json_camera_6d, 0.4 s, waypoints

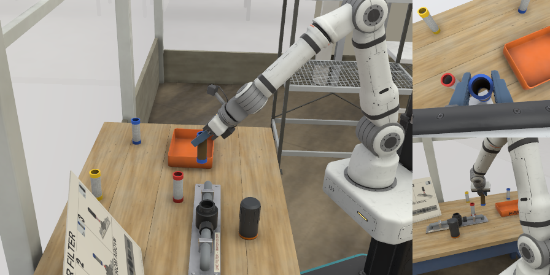R -23 5 1442, -65 50 57, 38 -43 82, 31. Camera 1676, 3 -88 -48
{"arm": {"position": [-0.023, 0.005, 1.442], "rotation": [-0.657, -0.748, -0.095, 0.376, -0.434, 0.819], "gripper": 0.031}}

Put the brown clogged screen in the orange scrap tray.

{"arm": {"position": [-0.036, -0.054, 1.595], "rotation": [-0.562, -0.826, 0.053, 0.605, -0.366, 0.708], "gripper": 0.000}}
